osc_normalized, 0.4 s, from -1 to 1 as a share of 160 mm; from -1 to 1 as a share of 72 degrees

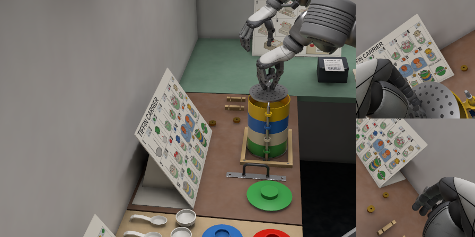R 607 -287 263, 0 0 -100, 90 43 0, 71, tips 12 8 134, 25 95 135, 7 95 135, -11 95 131. L 559 1 246, 0 1 -100, -98 -17 0, 0, tips 17 -39 134, 17 -64 136, 7 -48 68, -11 -47 60. Base. Camera 539 1319 950, 21 -82 -53, -98 -20 -7

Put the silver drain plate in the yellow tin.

[0.001, 0.003, 0.000, 0.000, 0.000, 0.000, -0.37, 0.000, 0.000, 0.000, 0.000, 0.000, 0.000, 0.000, 0.000, 0.000, 0.000, 0.000, 0.000, -0.003, 0.000, -0.055, 0.000, -0.003, 0.013, 1.00, 0.000, 0.000, 0.000, 0.000, 0.000, 0.000, 0.000, 0.000, 0.000, 0.000, 0.000, 0.000, 0.000, 0.000, 0.000]
